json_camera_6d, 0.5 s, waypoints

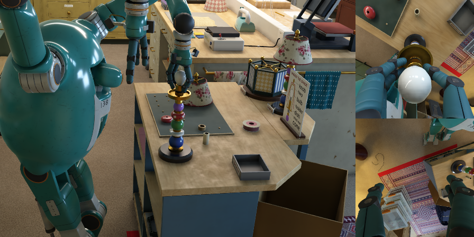R -112 -133 1225, -5 91 42, 11 -41 90, 126, tips 0 -75 146, 12 74 147, -12 74 147. L 7 -117 1685, -6 90 42, 65 36 -67, 33, tips 0 25 145, 12 -24 146, -12 -24 146. Base. Camera 1651, 6 -91 -42
{"right": {"position": [-0.112, -0.133, 1.225], "rotation": [-0.992, -0.098, 0.082, 0.115, -0.412, 0.904], "gripper": 0.126, "thumb": [0.000, -0.075, 0.146], "index": [0.012, 0.074, 0.147], "middle": [-0.012, 0.074, 0.147]}, "left": {"position": [0.007, -0.117, 1.685], "rotation": [0.754, -0.236, 0.613, 0.654, 0.357, -0.667], "gripper": 0.033, "thumb": [0.000, 0.025, 0.145], "index": [0.012, -0.024, 0.146], "middle": [-0.012, -0.024, 0.146]}, "base": [0.000, 0.000, 0.000]}

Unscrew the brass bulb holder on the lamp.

{"right": {"position": [-0.112, -0.133, 1.226], "rotation": [-0.992, -0.098, 0.082, 0.115, -0.411, 0.904], "gripper": 0.126, "thumb": [0.000, -0.075, 0.146], "index": [0.012, 0.074, 0.147], "middle": [-0.012, 0.074, 0.147]}, "left": {"position": [0.006, -0.117, 1.684], "rotation": [0.895, 0.234, -0.380, -0.443, 0.359, -0.822], "gripper": 0.033, "thumb": [0.000, 0.026, 0.145], "index": [0.012, -0.025, 0.146], "middle": [-0.012, -0.025, 0.146]}, "base": [0.000, 0.000, 0.000]}
